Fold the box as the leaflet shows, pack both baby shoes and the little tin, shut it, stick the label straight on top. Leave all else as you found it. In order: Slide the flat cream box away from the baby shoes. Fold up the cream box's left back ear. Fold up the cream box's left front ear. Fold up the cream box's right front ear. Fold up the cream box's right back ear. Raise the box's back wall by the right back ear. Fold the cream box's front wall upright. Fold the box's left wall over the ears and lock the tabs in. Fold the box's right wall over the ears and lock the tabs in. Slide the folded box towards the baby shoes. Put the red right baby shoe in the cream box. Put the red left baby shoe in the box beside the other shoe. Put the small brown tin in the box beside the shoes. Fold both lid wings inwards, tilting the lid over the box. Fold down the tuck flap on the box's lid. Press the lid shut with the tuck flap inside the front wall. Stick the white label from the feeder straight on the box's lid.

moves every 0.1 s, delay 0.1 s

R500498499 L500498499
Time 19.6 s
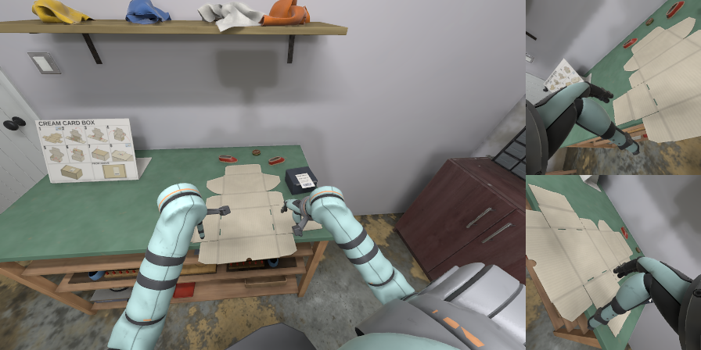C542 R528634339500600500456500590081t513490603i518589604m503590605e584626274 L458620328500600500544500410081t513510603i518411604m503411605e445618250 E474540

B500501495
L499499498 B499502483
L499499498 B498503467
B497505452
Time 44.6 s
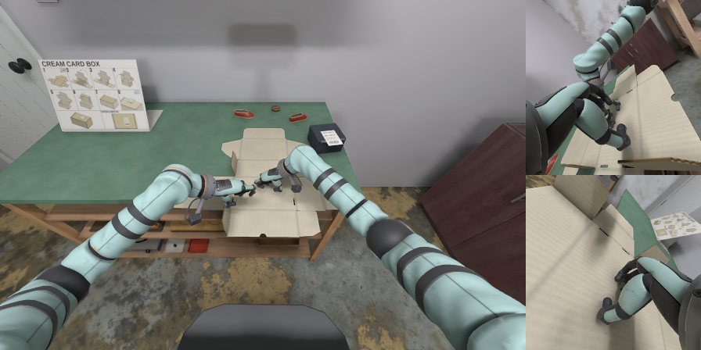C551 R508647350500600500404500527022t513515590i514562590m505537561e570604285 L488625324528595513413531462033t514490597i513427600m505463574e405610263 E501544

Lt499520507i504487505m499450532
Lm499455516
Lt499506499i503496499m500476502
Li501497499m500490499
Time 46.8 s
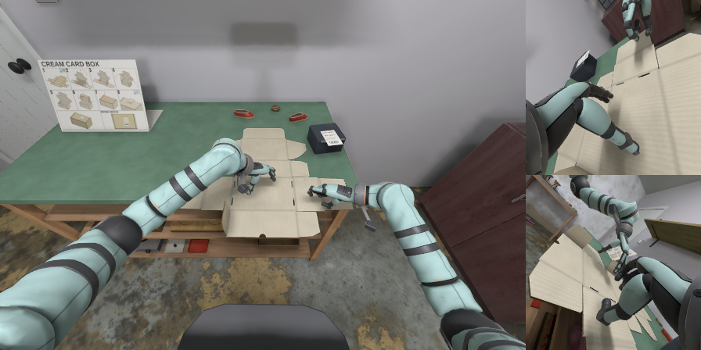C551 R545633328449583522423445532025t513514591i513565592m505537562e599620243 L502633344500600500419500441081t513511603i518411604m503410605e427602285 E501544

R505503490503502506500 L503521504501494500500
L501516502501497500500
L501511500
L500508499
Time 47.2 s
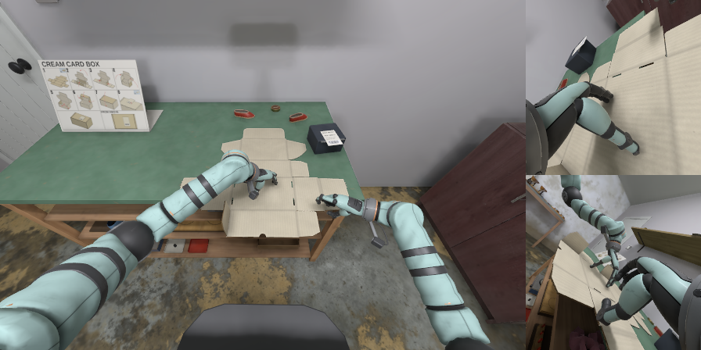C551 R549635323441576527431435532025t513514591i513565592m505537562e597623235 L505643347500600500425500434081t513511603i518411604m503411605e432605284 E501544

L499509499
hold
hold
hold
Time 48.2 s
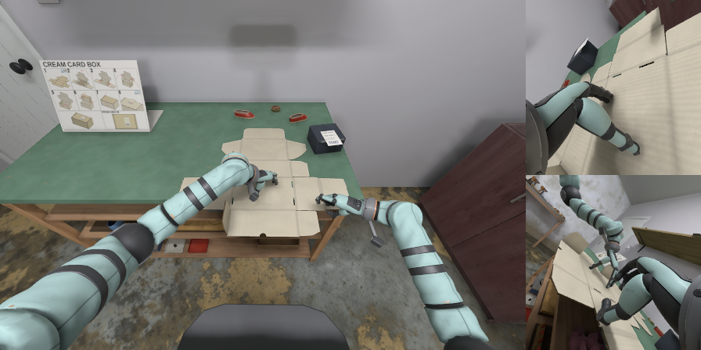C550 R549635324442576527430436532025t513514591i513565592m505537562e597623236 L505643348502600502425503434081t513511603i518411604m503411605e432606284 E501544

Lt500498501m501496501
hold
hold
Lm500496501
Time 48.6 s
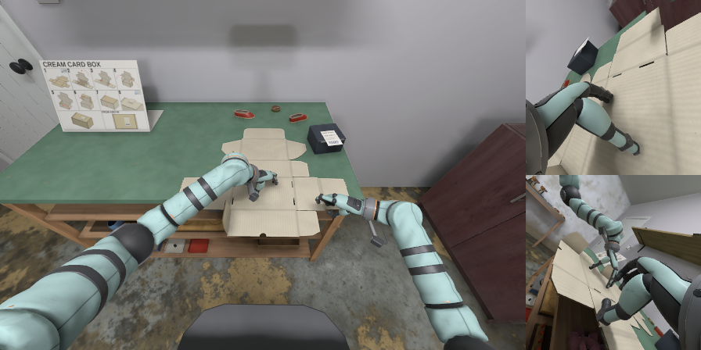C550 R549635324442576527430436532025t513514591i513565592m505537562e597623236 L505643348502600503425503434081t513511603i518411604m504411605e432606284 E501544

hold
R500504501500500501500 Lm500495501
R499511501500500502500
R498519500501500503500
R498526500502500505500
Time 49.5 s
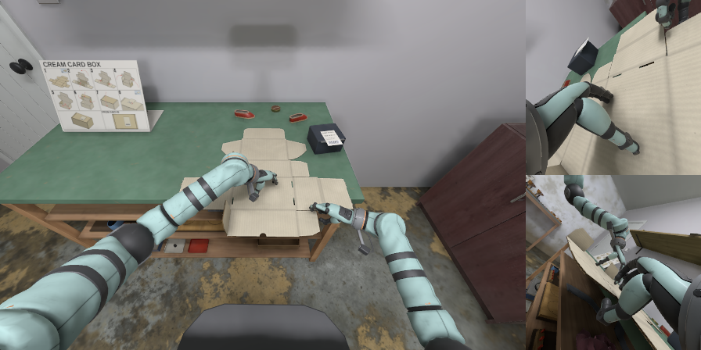C550 R544647324436571529435430530025t513514591i513565592m505537562e589626236 L505643348502600503425503434081t513510603i518411604m503411606e432606284 E501544

R487480501497500494500 Lm500494500
R489476502495500491500e511495507 Lt499499500
R487475502495500489500e512494512
R483477502495500489500e511493516
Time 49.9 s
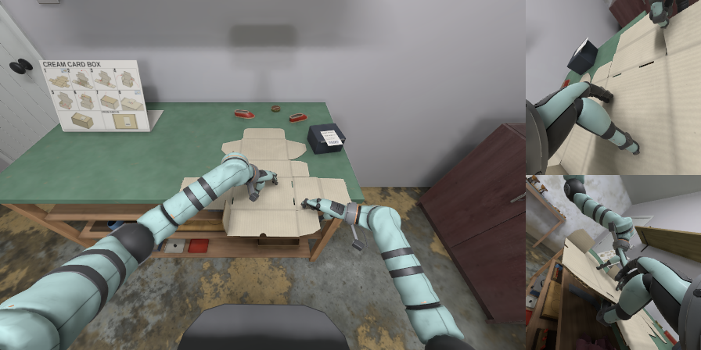C550 R538640325443578526429437532026t513513591i513565592m505537562e591625237 L505643348502600502425503434081t513510603i518411604m503411605e432606284 E501544

R478482502495500489500e507492520
R475487502494500489500e502493523
R474492501494500489500e497495524
R474497501495500490500e492496522 Lm500493500
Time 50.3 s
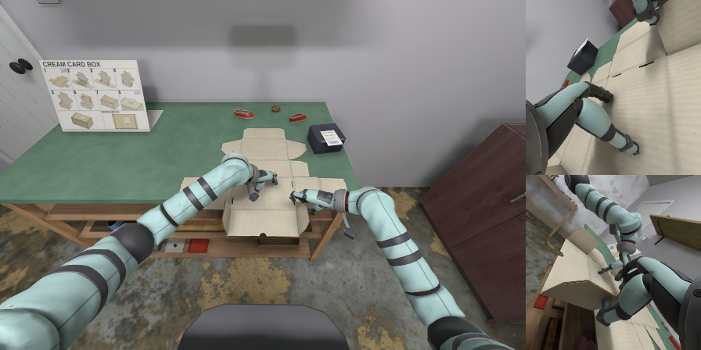C550 R529632325458588519420453537026t513513591i513565592m505537562e594622246 L505643348502600502425503434081t512511603i518411604m503411605e432606284 E501544

R474503502496500492500t500501499e487498518 Lt500498500
R475508501497500494500e484501513
R477514500498500496500
R481517501t501500500 Lt500497501
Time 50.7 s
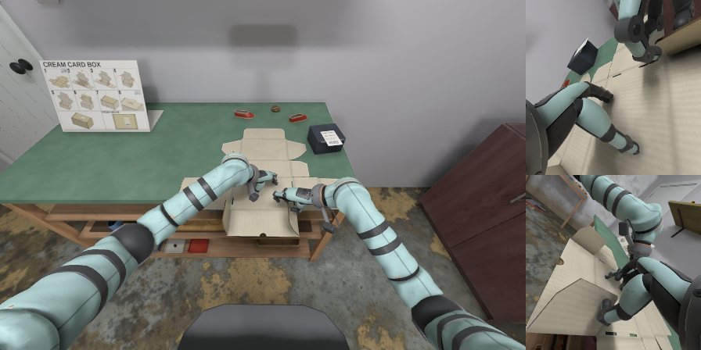C550 R518634325470594514414467539025t513513590i513565592m505537562e589622254 L505644348502600502425503434081t513510603i518411604m503411605e432606284 E501544

R486518501 Lt500496501
R490517501t502500500
R497506500t501500500 Lt501495501m500493500
R504492500
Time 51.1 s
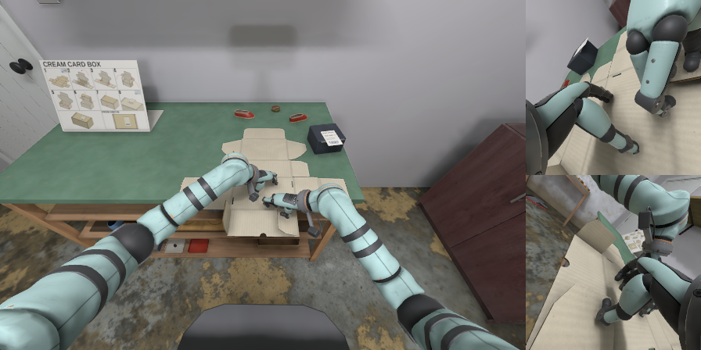C550 R511642325471595513414468540025t514513590i513565592m505537562e583624253 L505643348502600502425503434081t513510603i518411604m504410605e432606284 E501544

R510482501500500499500 Lt501495501
R512475501
R514472501e512492509 Lt500497500m500496500
R515470502t499500500e513491510 Lm500498500
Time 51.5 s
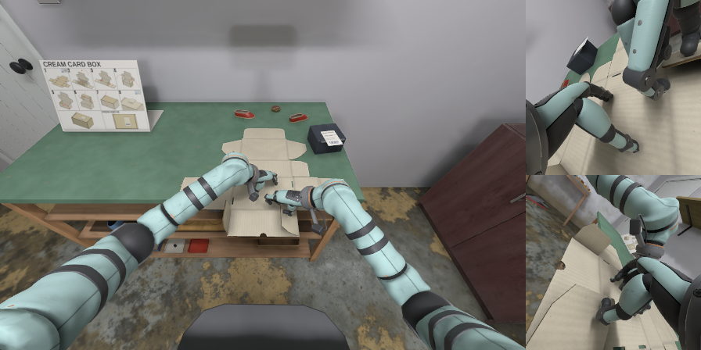C550 R514635325472595513413469540025t514513590i513565592m505537562e587622255 L505643348501600502425502434081t513509603i518411604m504406605e432606284 E501544

R521474510499500499500e516487515 Lm500501500
R530480522498500498500e517482520 Lt500496501
R535487532498500497500e515479522 Lm500503501
R536493537498500496500e511479523 Lm500504502
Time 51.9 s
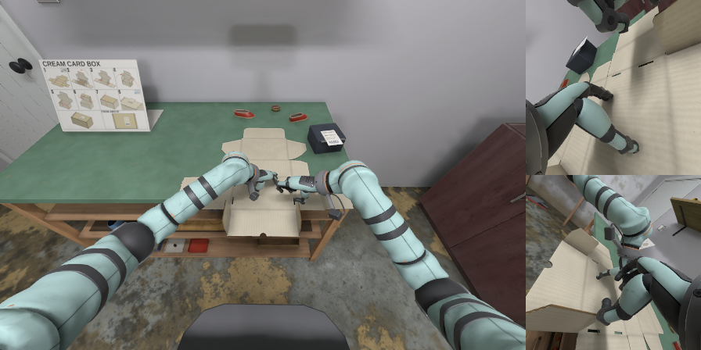C551 R524624329474596512413471540025t514514590i513565592m505537562e594616261 L505643348501600501425502434081t513509603i518411604m504405604e433606285 E501544

R532502541498500496500 Lm500504502
R525511543498500495500 Lm500504502
R520518544498500495500 Lm500505502
R515523545499500495500 Lm500506502
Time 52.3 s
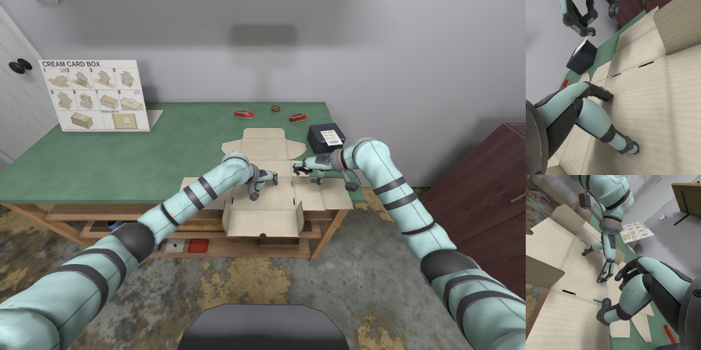C551 R538625347480598509411478540025t513514590i513565592m505537562e595607272 L505643348501600502425502434081t513510603i518411604m503406604e432606284 E501544

R513525544499501495500 Lm500507502
R512525542499501495500
R510521534499500495500 Lm500508503
R506514523 Lm500509503
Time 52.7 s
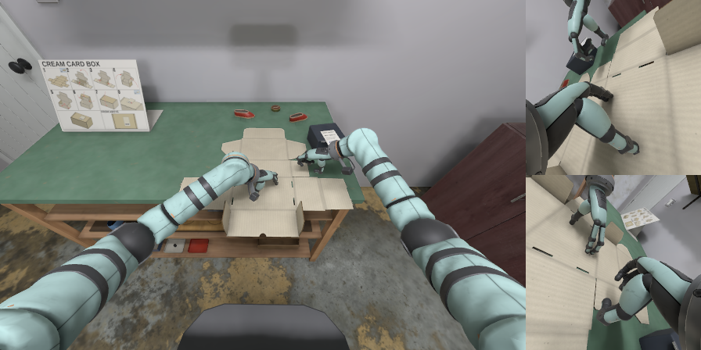C551 R544635366485599505410484541025t513514590i513565592m505537562e585598286 L505643348501600502425502434081t513510603i518411604m503407604e432606284 E501544

R503508513
R501503504501501498500 Lm500510503
hold
Lm500511503
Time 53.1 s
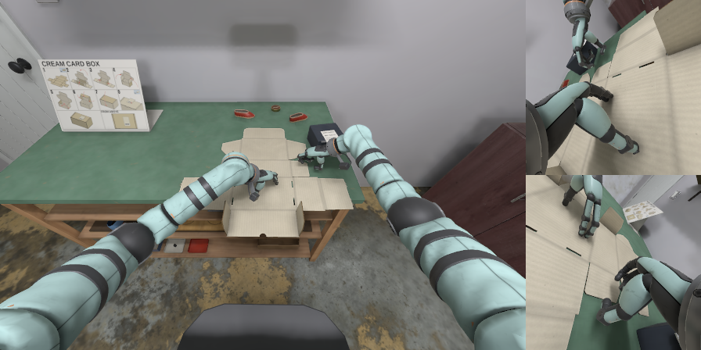C551 R546640372488599505410487541025t513514590i513565592m505537562e579592292 L505643348502600502425502434081t513510603i518411604m503407605e432606284 E501544

hold
Lm501512503
hold
Lm501513502
hold
Lm501514502
hold
Lm501514502
hold
Lm501515502
hold
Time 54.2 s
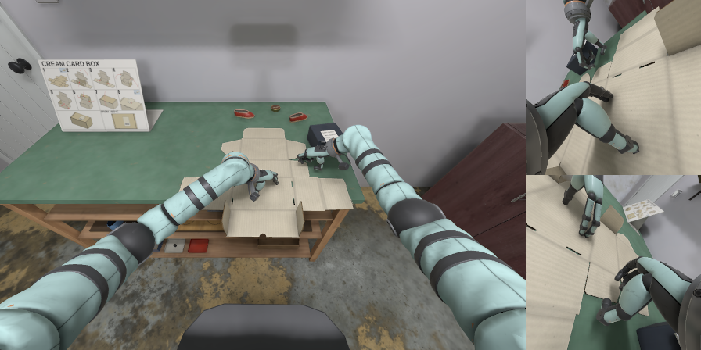C551 R546640372489599505410488541025t513514590i513565592m505537562e579593291 L505643348502600502425502434081t513510603i518411604m503408605e432606284 E501544

Lm501516502
hold
hold
Lm501517502
hold
hold
Lm501518503
R499499499
Lt501496501
Lm501518502
Lm501519502
hold
hold
hold
Lm501519502
Lm501520502
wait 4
Lm502521502
hold
hold
hold
Lt500497500
Lm501516501
Lm500514501
Lm500511501
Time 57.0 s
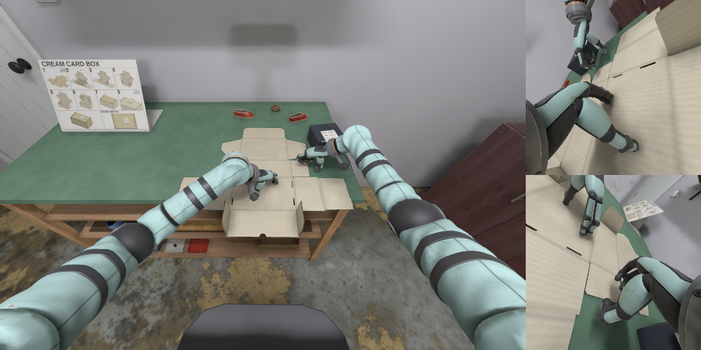C551 R546640372489599505410488541025t513514590i513565592m505537562e579593291 L505643348502600502425503434081t513507603i518411604m504417605e432606284 E501544

Lm500510502
Lm501508502
Lm501507502
Lm501506502
Lm500505502
Lm500504502
Lm500503502
Lm500501502
Lm501500502
Lm501499502
R500500500 Lm500498502
R500505500 Lm500498502
R500511500 Lm500497501
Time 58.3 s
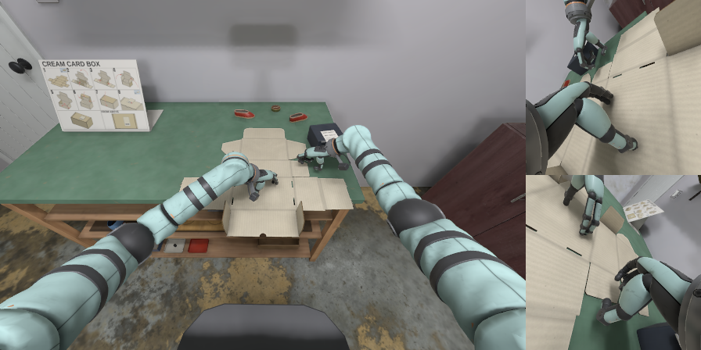C551 R546640372489599505410488541025t513514590i513565592m505537562e580593291 L505643348502600502425503434080t513506603i518411604m504415606e432606284 E501544

R499514501 Lm500496501
R499514501 Lm500495501
R496510500 Lm500494501
R493504500 Lt501500500m500493500
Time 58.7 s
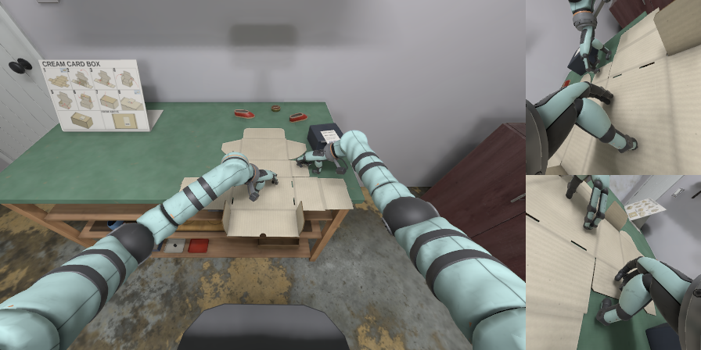C551 R546646373489599505410488541025t513514590i513565592m505537562e577592293 L505643348502600502425503434080t513506603i518411604m504415606e432606284 E501544

R492501500 Lm500492500
R492500500 Lm500492500
R495496501500500501500 Lm500491499
R497491500500500503500t501500500 Lm500490499
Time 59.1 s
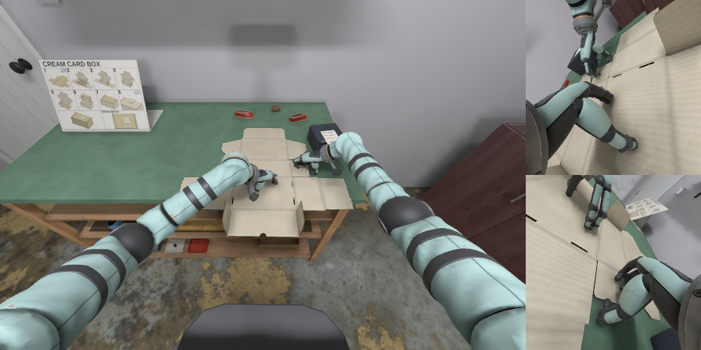C550 R543647373489599506410488541026t512513590i513565592m505537562e575593293 L505643348502600502425503434080t513505603i518411604m504414606e432606284 E501544

R496485500501500504500
R495482500502500505500t502502500 Lm500490499
R492479500503500506500
R488478500503500506500t502503499
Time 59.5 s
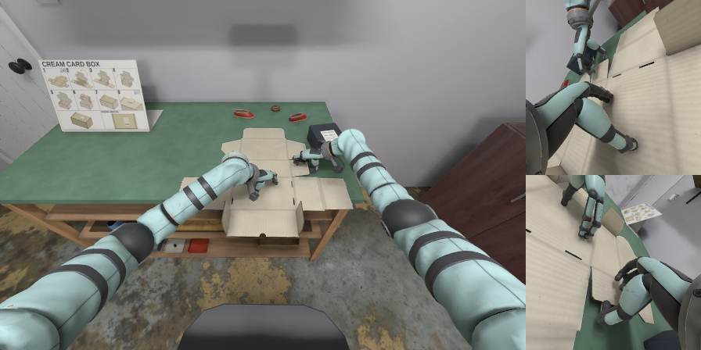C551 R541641373484599507410483541028t512511591i513565592m505537562e577594291 L505643348501600502425502434081t513506603i518411604m504410605e432606284 E501544

R484479500503500507500t502504499 Lm499495500
R481482500503500507500t502504498 Lm499498500
R478486500503500507500t502504499
R476490500503500507500t502503499 Lm500502501
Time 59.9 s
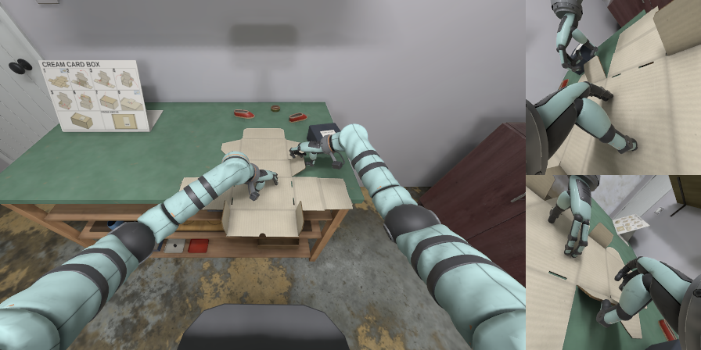C551 R535631373474596512413471540025t514513590i513565592m505537562e577596290 L505643348501600501425501434081t513506603i518411604m503404604e432605285 E501544

R476494500502500507500t502502500 Lt502500500m500503501
R475498500502500506500 Lm500504501
R475502500t501500501 Lm500505501
R475505499t499498501 Lm500506502
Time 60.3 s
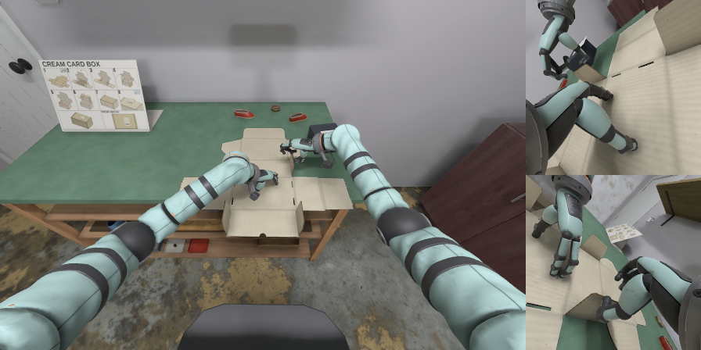C551 R525629373467593515415463538022t515516589i513565592m505537562e574598289 L505643348501600501425501434081t513506603i518411604m504404604e433605284 E501544

R477509500 Lm499507502
R479512500t498497501 Lm499509502
R482515499t498497501
R484518499 Lm499511503
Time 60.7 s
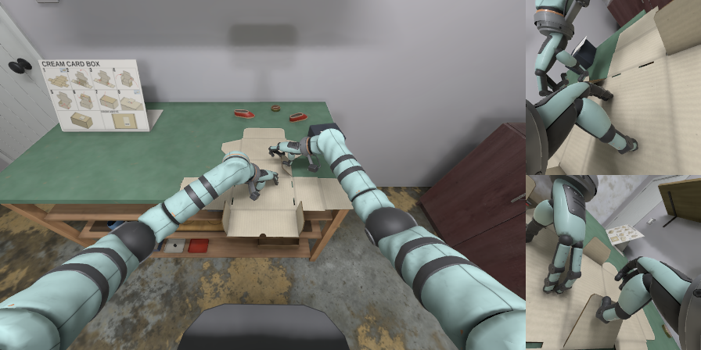C551 R516633373466593515416463538024t515515590i513565592m505537562e568598289 L505643348501600501425501434081t513507603i518411604m504405604e433605284 E501544

R488518500t499498500 Lm499512503
R492515500 Lm500513503
R497502499 Lm500514503
R501489500t501500500 L497507498499499501500m500515503
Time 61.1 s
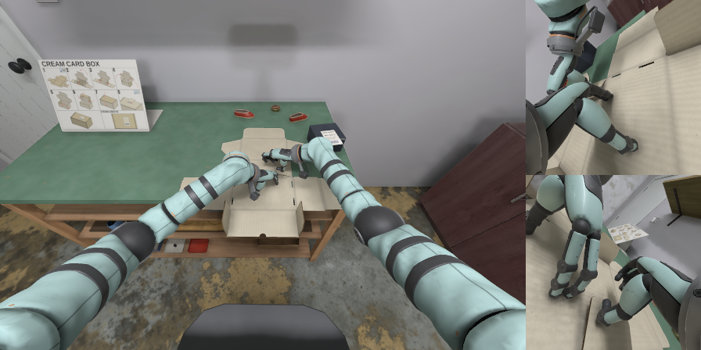C551 R510640373466593515416462538026t513512590i513565592m505537562e563598290 L505643348501600501425501434081t513507603i518411604m503405604e433605284 E501544

R506481500
R510478499 Lt502499500m499516503
R515477499500500499500 Lm499516503
R519478499t501500500 Lm499516503
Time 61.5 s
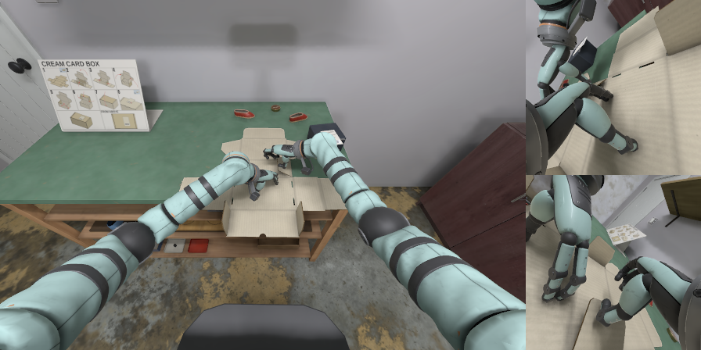C551 R512634373466593516416463538026t514512590i513565592m505537562e566599289 L505643347501600501425502434081t513507603i518411604m504407604e432606284 E501544

R521480499500498497500t500501500 Lm499516503
R522483499500496493500
R517488499503493490500
R512494498505490488500 L497508499
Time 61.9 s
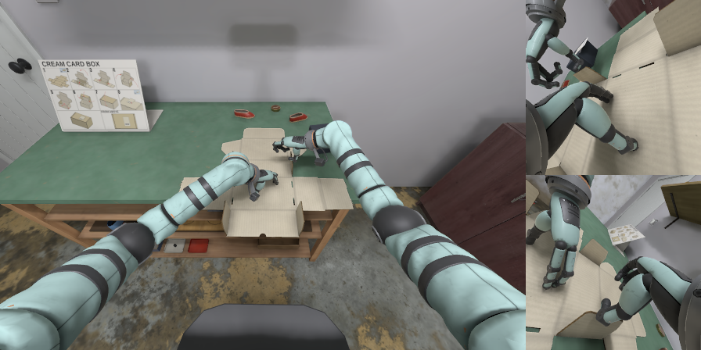C551 R522625372471595515412468536025t514513590i513565592m505537562e573597290 L505643347502600502425503434081t514507602i518411604m504411605e432606284 E501544

R509496498506488487500
R508496498506488487500
R508496497506488487500 Lm499512502
R509497497506489487500
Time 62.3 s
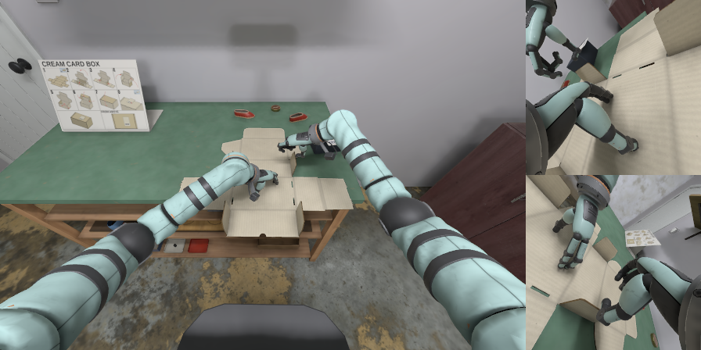C551 R527623372486597520403483518025t514513590i513565592m505537562e575592292 L505643348502600502425503434081t514507602i518411604m504412605e432606284 E501544

R508497498505490489500 Lm499511502
R505497498504492491500
R503498499502496495500 Lt501499501
Lm499510502
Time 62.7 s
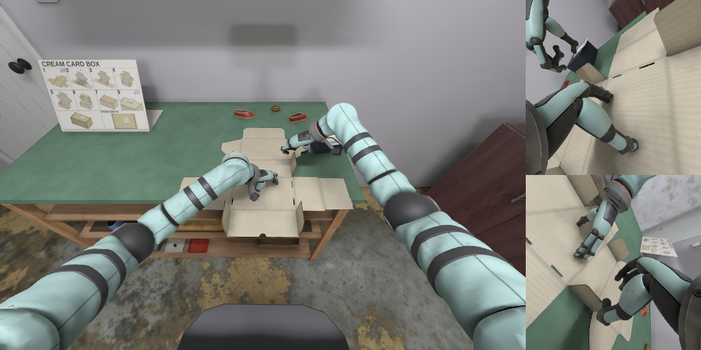C551 R531622371499596527400499502025t514513590i513565592m505537562e577590293 L505643348502600502425503434081t514507602i518411604m504412605e432606284 E501544

Lt500499500
Lt500499500
Lm498509502
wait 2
Lm499508502
Lm499508502
hold
Lt500499500
Lm499507502
hold
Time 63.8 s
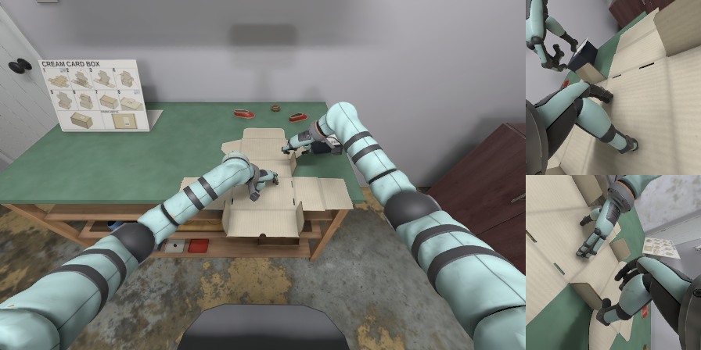C551 R532622371500596528400500501025t514513590i513565592m505537562e577590294 L505643348502600502425503434081t514507603i518411604m504411605e432606284 E501544

hold
hold
hold
Lm499507502
Lm499506502
hold
hold
Lt499499500
hold
Lm498506501
Lm498505501
hold
hold
hold
hold
hold
Lm499505502
hold
hold
hold
Lm499504502
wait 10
Lm498504502
Lm498504503
hold
hold
Lm498503502
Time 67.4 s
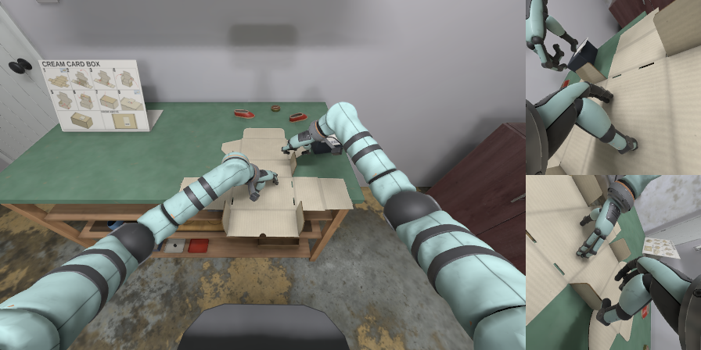C551 R532622371500596528400500501025t514513590i513565592m505537562e577590294 L505643348502600502425503434081t513506603i518411604m503411606e432606284 E501544

hold
hold
Lm499503501
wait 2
Lm498503501
Rt500498504i500504505m500500505
Rt501492510i501511511m499503519
Rt501484513i502519512m498522537 Lm498502501
Rt499481509i503517507m498542536
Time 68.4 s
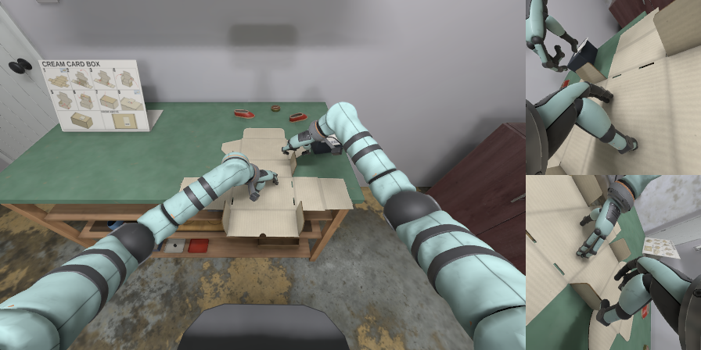C551 R532622371500596528400500501030t514511595i513570598m505536569e577590294 L505643348502600502425503434081t513506603i518411604m503411605e432606284 E501544

Rt501484503i504509502m499549522
Rt499491500i503505500m500529507
Rm500517500 Lt499500500
hold
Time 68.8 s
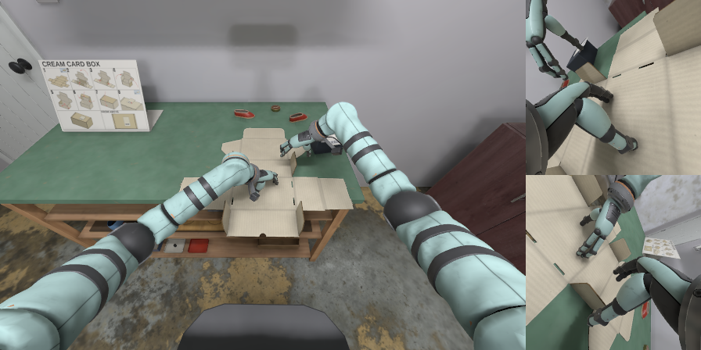C551 R532622371500596528400500501081t514491604i517588605m503583606e577590294 L505643348502600502425502434081t513506603i518411604m503410605e432606284 E501544

hold
hold
hold
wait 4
R500503500t500505501i500494501m500494500
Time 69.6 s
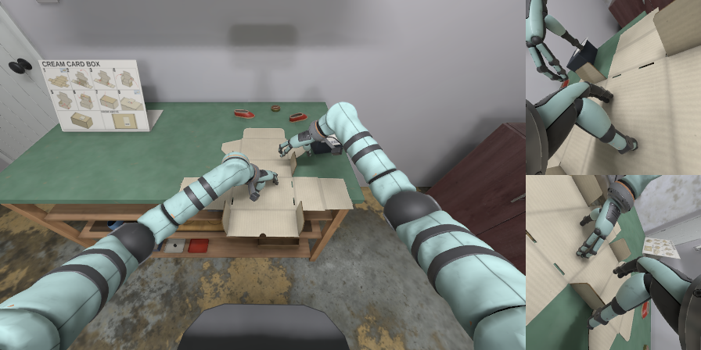C551 R532622371500596528400500501081t513490603i517588605m503589605e577590294 L505643348502600502425502434081t513506603i518411604m503411605e432606284 E501544

R500506500t500510501i500489501m500488500
R500508500t499514501i500489500m500487500
R500509500t499512500m500488500
R501509500t500511500i500493499m500488500
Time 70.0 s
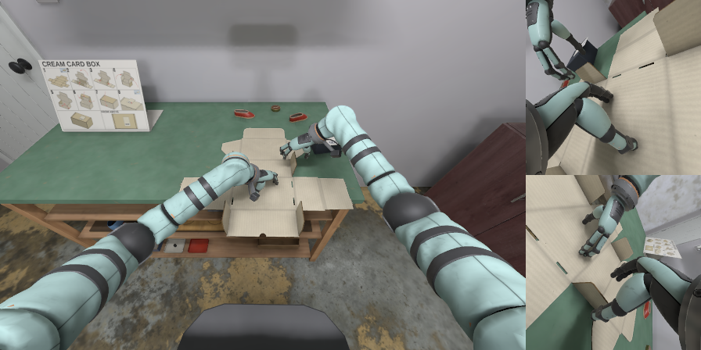C551 R532625371500596528400500501063t513501605i517576606m503578605e576591294 L505643348502600502425502434081t513506603i518411604m503411605e432606284 E501544

R501509500t500510500i500490500m500490500 Lm499501501
R500509500i500494500m500497500
R500509500t500501500i500499500m500499500
R501509500t500499500i500499500
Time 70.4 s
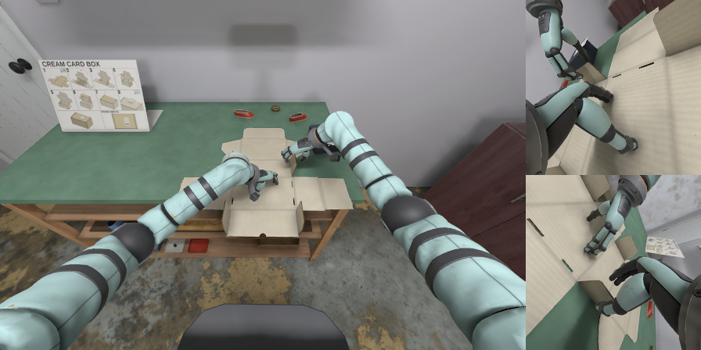C551 R532630371500596528400500501043t513512605i517568605m503568605e576592293 L505643348501600502425502434081t513506603i518411604m504410605e432606284 E501544

R501507500t501510498i500492499m500495499
R500503500t500501500i500498500m500498500 Lm498501501
Rt500506499i500496499m500497500
Rt499497500i500502500m500500501
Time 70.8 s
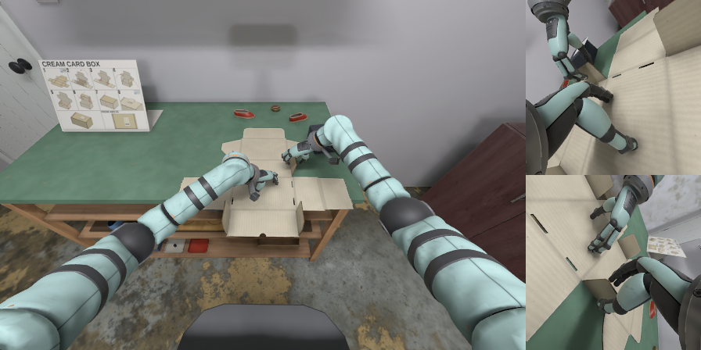C551 R532632371500596528400500501037t513515604i517564605m503565605e575593292 L505643348501600502425502434081t513506603i518411604m504410605e432606284 E501544

R500500500
hold
hold
Lm498501502
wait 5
